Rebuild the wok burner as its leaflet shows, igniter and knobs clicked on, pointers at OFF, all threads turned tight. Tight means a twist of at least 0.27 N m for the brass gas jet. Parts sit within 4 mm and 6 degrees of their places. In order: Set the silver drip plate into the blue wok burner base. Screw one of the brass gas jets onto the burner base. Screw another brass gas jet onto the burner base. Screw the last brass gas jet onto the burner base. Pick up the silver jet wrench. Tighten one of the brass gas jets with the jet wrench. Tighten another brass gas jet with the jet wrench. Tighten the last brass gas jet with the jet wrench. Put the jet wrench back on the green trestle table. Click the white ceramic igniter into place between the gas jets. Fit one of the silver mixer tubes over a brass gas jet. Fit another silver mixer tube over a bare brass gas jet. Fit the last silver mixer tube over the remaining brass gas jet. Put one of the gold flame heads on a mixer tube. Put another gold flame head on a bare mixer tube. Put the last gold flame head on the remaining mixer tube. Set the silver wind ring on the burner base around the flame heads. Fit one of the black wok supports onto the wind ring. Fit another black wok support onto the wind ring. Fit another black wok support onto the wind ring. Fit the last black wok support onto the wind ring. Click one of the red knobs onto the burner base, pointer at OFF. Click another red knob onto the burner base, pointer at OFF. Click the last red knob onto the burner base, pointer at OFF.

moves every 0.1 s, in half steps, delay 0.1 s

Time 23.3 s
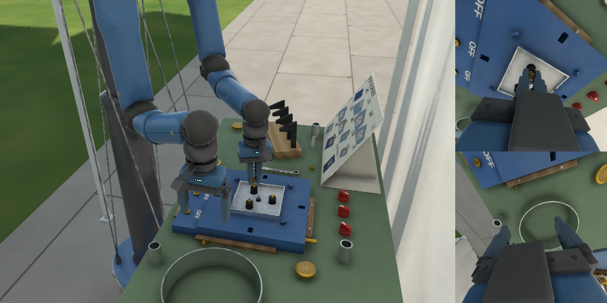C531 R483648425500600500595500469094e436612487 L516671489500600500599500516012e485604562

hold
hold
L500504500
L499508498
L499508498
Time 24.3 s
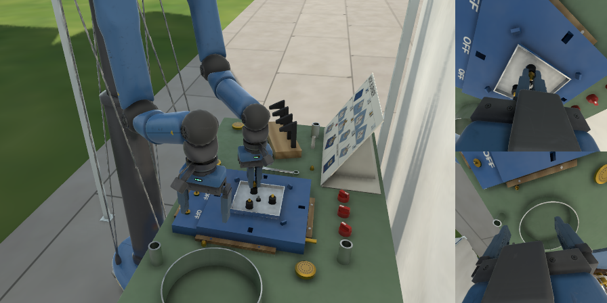C531 R483648425500600500595500469094e436612487 L516673489500600500599500515012e485604562

L498502501500614500500
L498502501500618500500
L498502501500616500500
L498502501500616500500
L498502501502618499500
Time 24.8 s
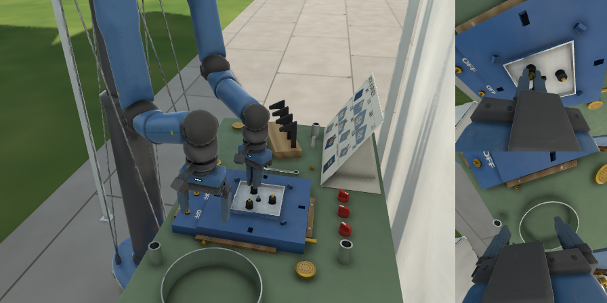C531 R483648425500600500595500469094e436612487 L516673489500600500564500424012e485604562

L498502501502618499500
L498502501500618500500
L498502501500618500500
L498502501500618500500
L498502501500618500500
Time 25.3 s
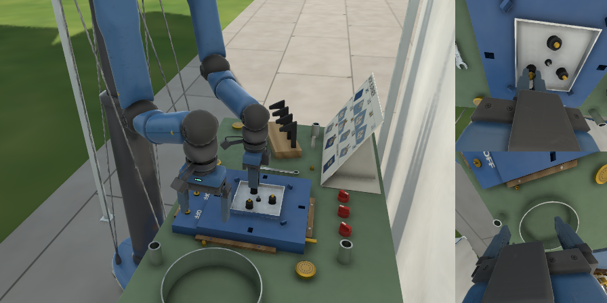C531 R483648425500600500595500469094e436612487 L516673489500600500449500414012e485605562

L498502501500618500500
L498502501500618500500
L498502501502618499500
L498502501502616499500
L498502501500616500500
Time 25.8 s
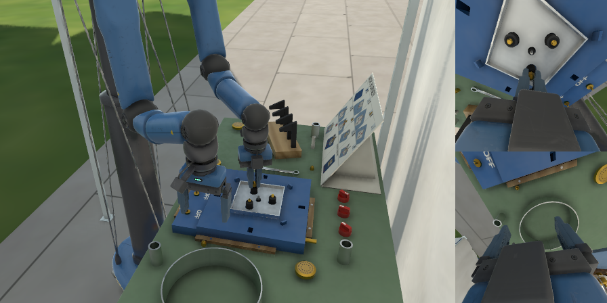C531 R483648425500600500595500469094e436612487 L516673489500600500400500510012e485604562

L498502501500618500500
L498502501500618500500
L498502501500618500500
L498502501500618500500
L498502501500618500500
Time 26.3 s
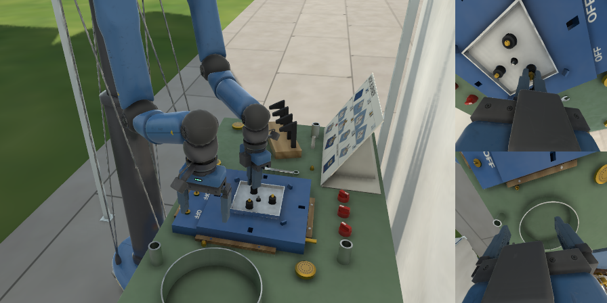C531 R483648425500600500595500469094e436612487 L516673489500600500466500594012e485604562

L498502501500616500500
L498502501500618500500
L498502501500618500500
L498502501500608500500
L498502501500568500500
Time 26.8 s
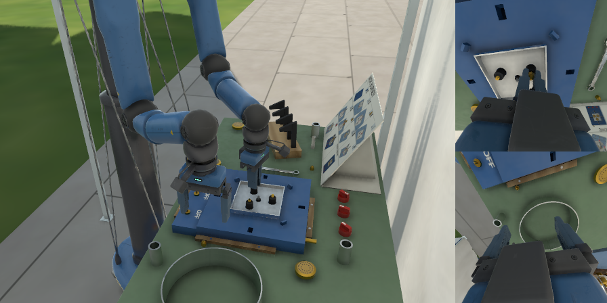C531 R483648425500600500595500469094e436612487 L516673489500600500561500579012e485604562

L498502501500524500500
hold
hold
L498502501500500500510
L498502501500500500509
hold
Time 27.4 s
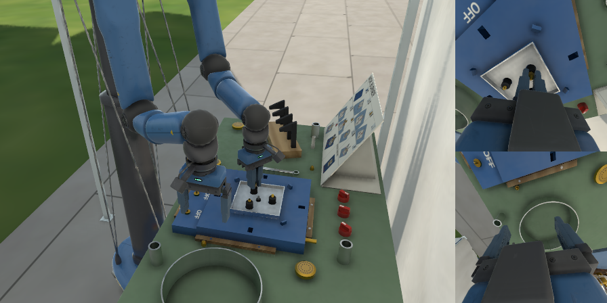C531 R483648425500600500595500469094e436612487 L516673489500600500582500557012e485604562

hold
L500500500500490500500
L500500500500448500500
L500498500500406500500
L501498502500388500500
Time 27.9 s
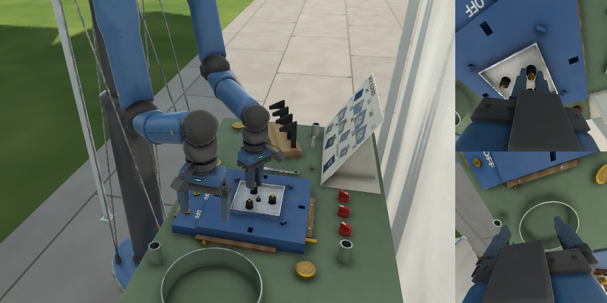C531 R482648425500600500595500469094e436612487 L515674489500600500571500570021e485604562

L501500502500384500500
L500500500500384500500
L500500500500382500500
L500500500500382500500
L500500500500384500500
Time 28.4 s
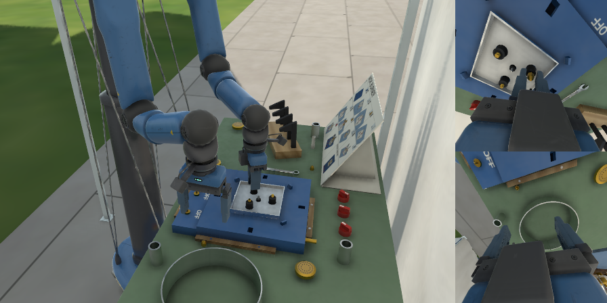C531 R483648425500600500595500469094e436612487 L516674489500600500458500591021e485604562

L498498501500384500500
L498498501500384500500
L500500500500384500500
L500500500500382500500
L500500500500382500500
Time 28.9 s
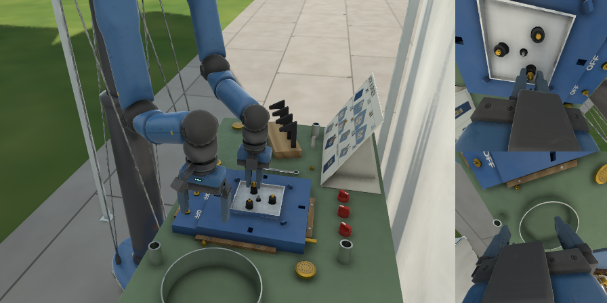C531 R482648425500600500595500469094e436612487 L515674489500600500400500502021e485604562

L500500500500384500500
L500498500500384500500
L498498501500382500500
L500500500498384501500
L500500500498384501500
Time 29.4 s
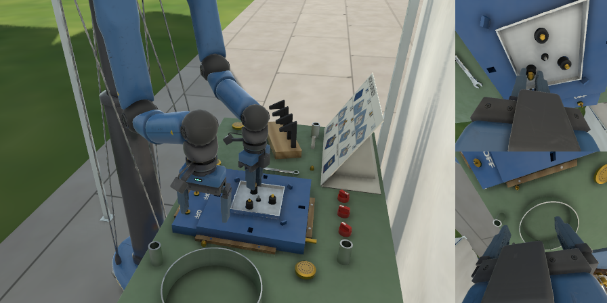C531 R483648425500600500595500469094e436612487 L515674489500600500445500416021e485604562

L500500500500382500500
L500500500500384500500
L500500500500384500500
L500500500500382500500
L500498500500382500500
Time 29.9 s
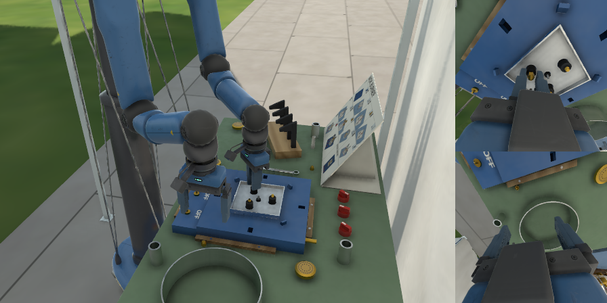C531 R483648425500600500595500469094e436612487 L515674489500600500552500414021e485604562

L500498500500384500500
L500500500500384500500
L500500500500392500479
L500500500500432500500
hold
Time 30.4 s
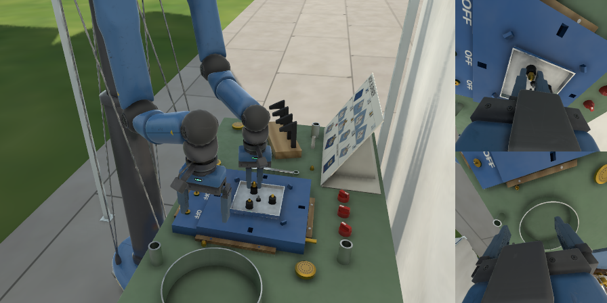C531 R483648425500600500595500469094e436612487 L516674488500600500599500513021e485604561

hold
L498498501500500500500
hold
L498498501500508500500
L498498501500550500500
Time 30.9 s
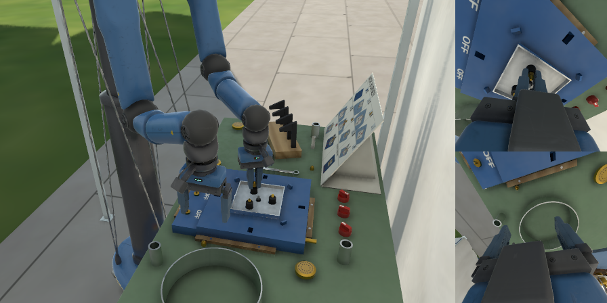C531 R483648425500600500595500469094e436612487 L516674488500600501599500515013e485604561

L498498501500594500500
L498500501500614500500
L498500501500616500500
L498500501500618500500
L498500501500618500500
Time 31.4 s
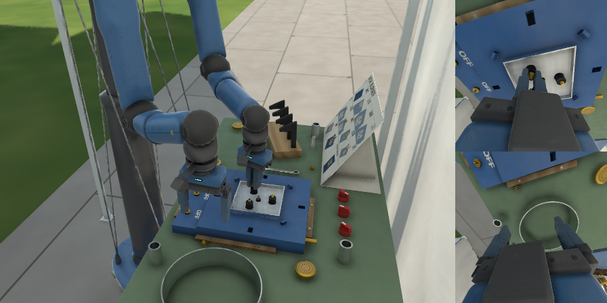C531 R483648425500600500595500469094e436612487 L516674489500600500572500431013e485604562

L498500501500616500500
L498500501500616500500
L498500501500618500500
L500500500500618500500
L500500500500616500500
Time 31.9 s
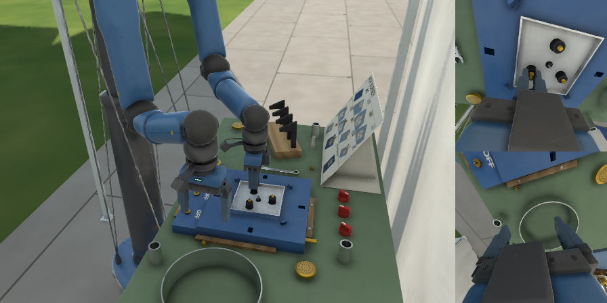C531 R483648425500600500595500469094e436612487 L515674489500600500469500405013e485604562

L498500501500616500500
L498500501500616500500
L498500501500618500500
L498500501500618500500
L498500501500616500500
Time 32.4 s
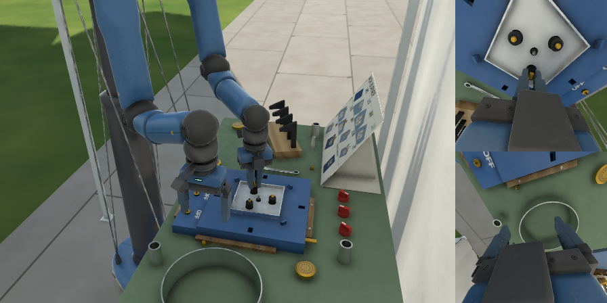C531 R483648425500600500595500469094e436612487 L516674489500600500401500487013e485605562

L498500501500616500500
L498500501500616500500
L498500501500616500500
L498500501500618500500
L498500501500618500500
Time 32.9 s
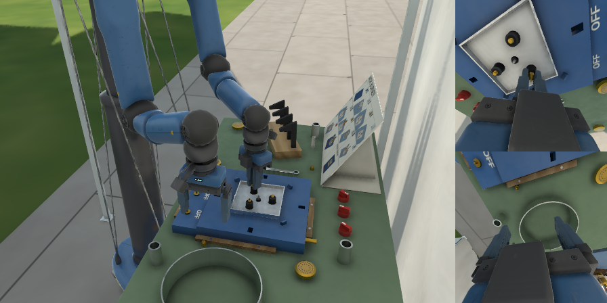C531 R483648425500600500595500469094e436612487 L516674489500600500445500584013e485604562

L498500501500618500500
L498500501500616500500
L498500501500616500500
L498500501500618500500
L498500501500610500500
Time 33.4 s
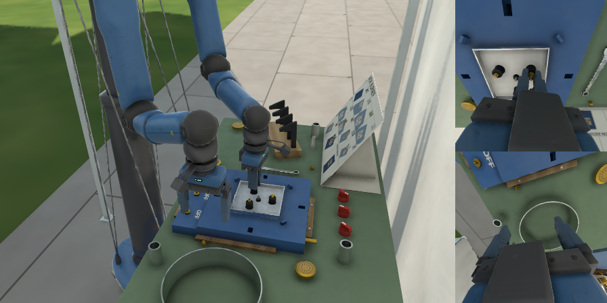C531 R483648425500600500595500469094e436612487 L516674489500600500562500579013e485604561

L498500501500566500500
L498500501500522500500
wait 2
L498500501500500500510
L498500501500500500507
hold
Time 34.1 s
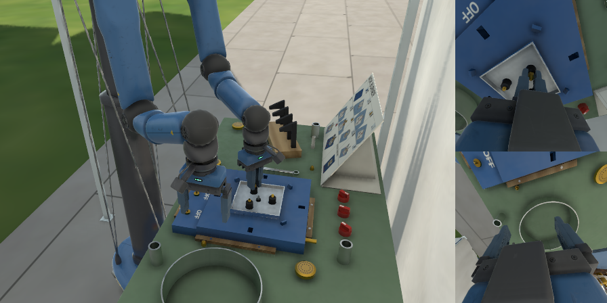C531 R483648425500600500595500469094e436612487 L516674489500600500582500557013e485604561

hold
L500498500500490500500
L500498500500448500500
L502498499499406498500
L501500502499386498500
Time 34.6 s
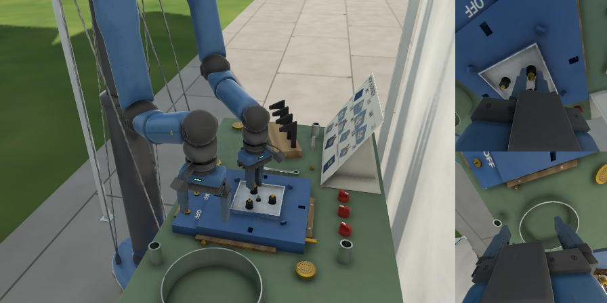C531 R482648425500600500595500469094e436612487 L515674489500600500564500577020e485604561

L501500502498384501500
L500500500498382501500
L500500500500382500500
L498500501500384500500
L498498501500384500500
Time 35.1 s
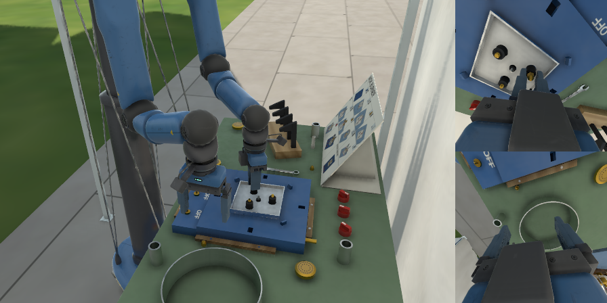C531 R482648425500600500595500469094e436612487 L516674489500600500469500595020e485604562

L500498500500382500500
L500500500500382500500
L500500500500384500500
L500500500500384500500
L500500500500384500500
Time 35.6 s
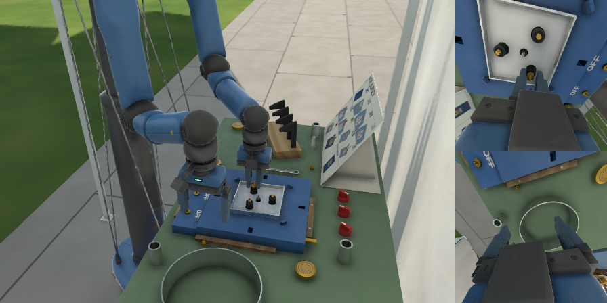C531 R483648425500600500595500469094e436612487 L515674489501600500400501502020e485604562

L498498501498384501500
L498498501498384501500
L500500500501382502500
L500500500500382500500
L500500500500382500500
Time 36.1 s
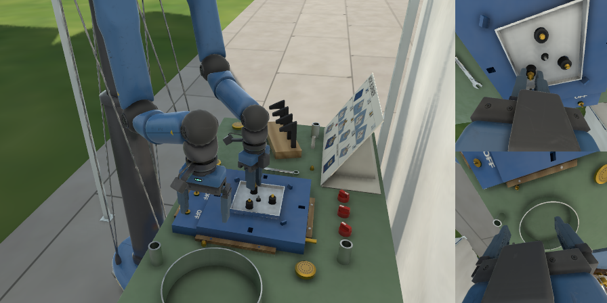C531 R482648425500600500595500469094e436612487 L515674489500600500445500416020e485604562

L500500500500384500500
L500498500500384500500
L500500500500382500500
L500500500500382500500
L500498500498384501500
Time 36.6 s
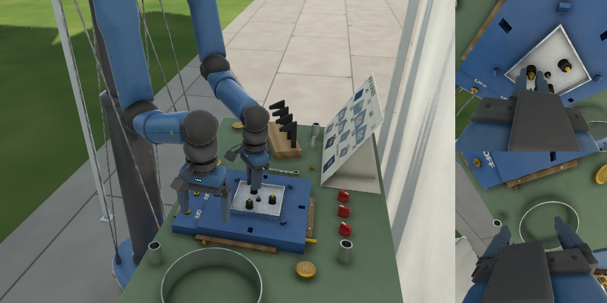C531 R482648425500600500595500469094e436612487 L515674489500600501561501421020e485604561

L500498500498384501500
L500500500500382500500
L500500500502392499479
L500500500500434500500
hold
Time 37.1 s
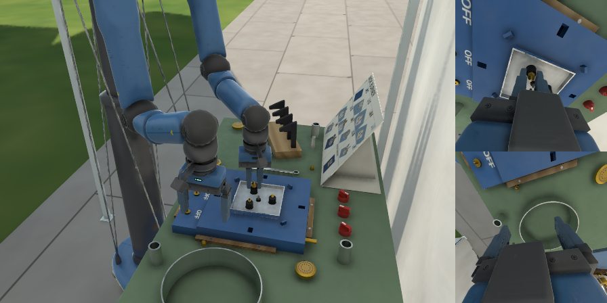C531 R483648425500600500595500469094e436612487 L515674489500600500599500513020e485604562

L501500502500496500500
hold
hold
L500500500500510500500
L498500501500550500500
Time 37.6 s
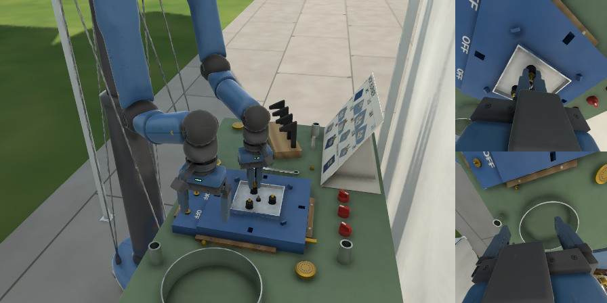C531 R483648425500600500595500469094e436612487 L516674489500600500599500517012e485604562

L498500501500594500500
L498500501500614500500
L498500501500616500500
L498500501500616500500
L498500501500618500500
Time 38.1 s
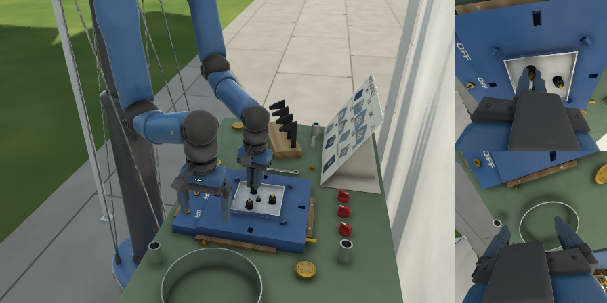C531 R483648425500600500595500469094e436612487 L516674489500600500572500431012e485604562

L498500501500618500500
L498500501500616500500
L498500501500616500500
L498500501500616500500
L498500501500618500500
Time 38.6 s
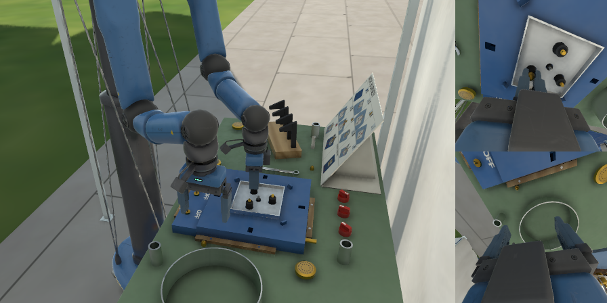C531 R483648425500600500595500469094e436612487 L516674489500600500469500405012e485604562

L498500501500618500500
L498500501500616500500
L498500501500616500500
L498500501500616500500
L498500501500618500500
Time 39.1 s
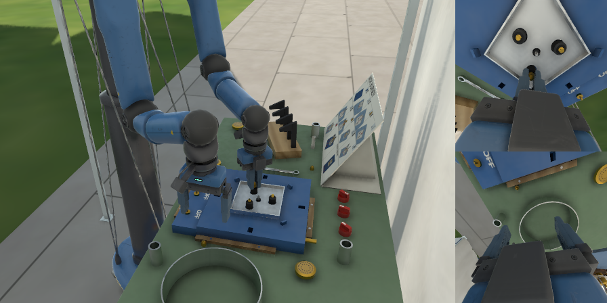C531 R483648425500600500595500469094e436612487 L516674489500600500401500487012e485604562

L498500501500618500500
L498500501500616500500
L498500501500616500500
L498500501500616500500
L498500501500616500500
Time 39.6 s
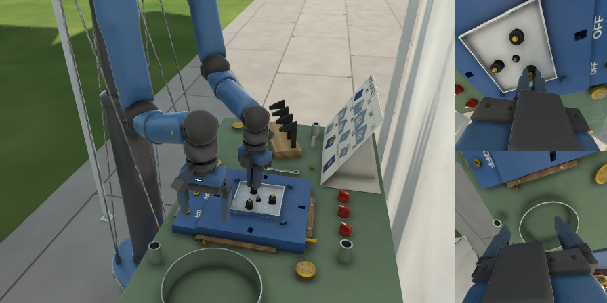C531 R483648425500600500595500469094e436612487 L516674489500600500446500584012e485604562

L498500501500616500500
L498500501500618500500
L498500501500618500500
L498500501500616500500
L498500501500608500500
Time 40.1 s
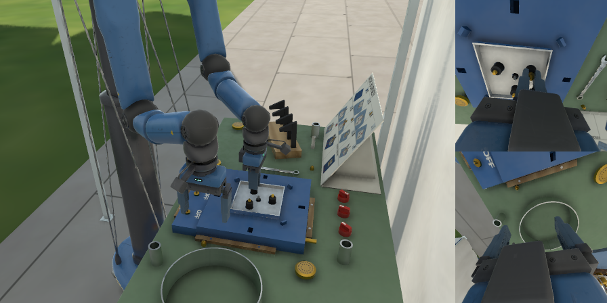C531 R483648425500600500595500469094e436612487 L516674489500600500542500591012e485604562

L498500501500568500500
hold
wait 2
L498500501500500500510
L498500501500500500509
hold
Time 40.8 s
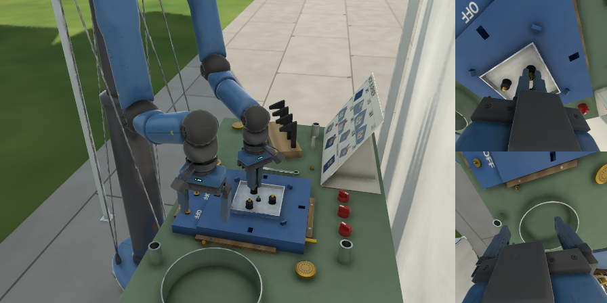C531 R483648425500600500595500469094e436612487 L516674489500600500582500557012e485604562

hold
hold
hold
L502498499
hold
hold
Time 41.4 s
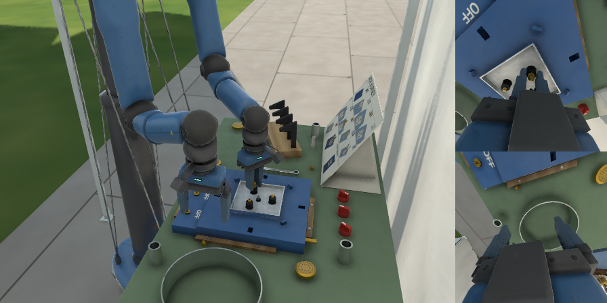C531 R482648425500600500595500469094e436612487 L515674489500600500582500557021e485604562

hold
R496522514500498500500 L501476502500498500500
R494550529500496500460 L502454506500490500500
R491576545500494500460 L508446519500466500500
R485594553500492500460 L516448533500440500500
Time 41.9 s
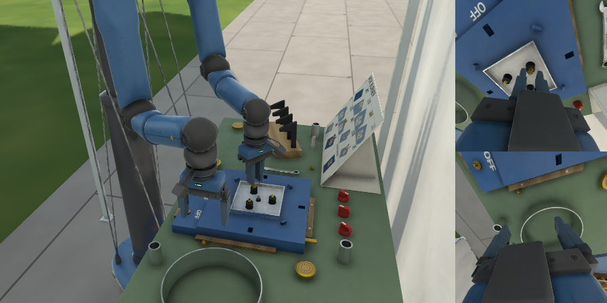C531 R482655429500600500596500471094e434612490 L516668489500600500578500563021e485605563

R485604553500492500500 L524452545501418502500
R489600547498494501460 L530458551501404502500
R493582531498496501460 L533466553502398499500
R495558516499498498471 L530472551502398499500
R497528505 L530476551500398500500
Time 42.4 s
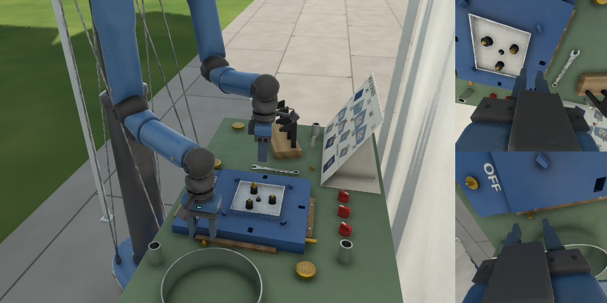C531 R479682441500600500597500476033e426613500 L524655504500600499495501600021e485608572

R498508501 L531478553500398500500
L529478554502398501500
L529480554502398501500
L530480551500398500500
L530482551500400500500
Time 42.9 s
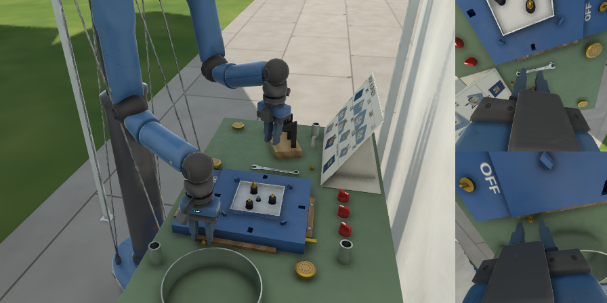C531 R478683441500600500597500476032e426613501 L532650517500600499419500559021e485610578

L530486549502402499500
L527492546502408499500
L520500538500428500500
L514506525500452500500
L508506512500476500500
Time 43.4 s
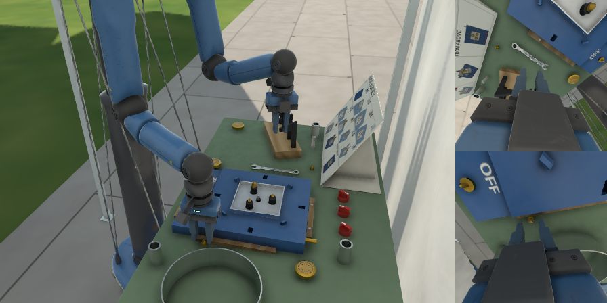C531 R478683441500600500597500476032e426613501 L539648529500600499402500482021e484611583

hold
hold
hold
hold
R499508498
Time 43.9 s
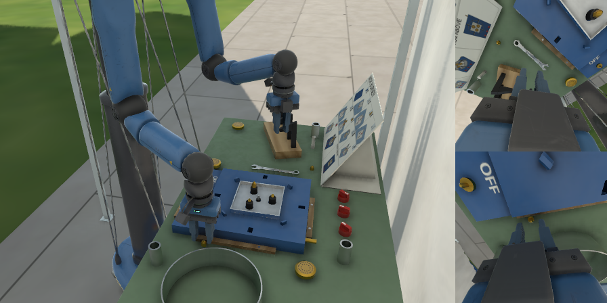C531 R478683441500600500597500476032e426613501 L540648530500600500403500475021e484611584

R501516498
R501524498
R500528500
R500520500
R500510500500498500500
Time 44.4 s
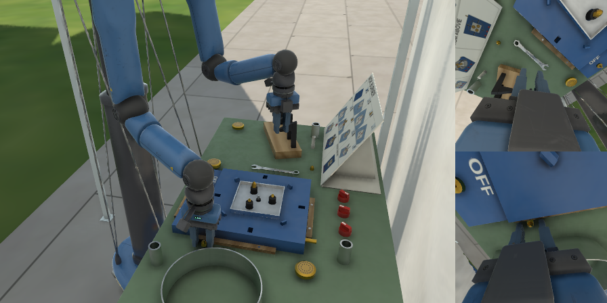C531 R479689441500600500597500476032e427613499 L540648530500600500403500476021e484611584

R500504500
R500502500500500500500
R500500500
R500498500500500500468
hold
hold
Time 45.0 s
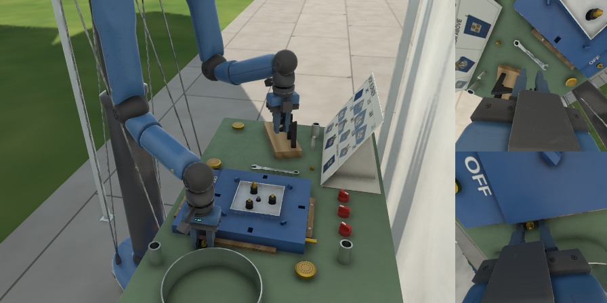C531 R479690441500600500597500477032e427613499 L540648530500600500403500476021e484611584

hold
hold
hold
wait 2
R500474500
R503448503500496500500
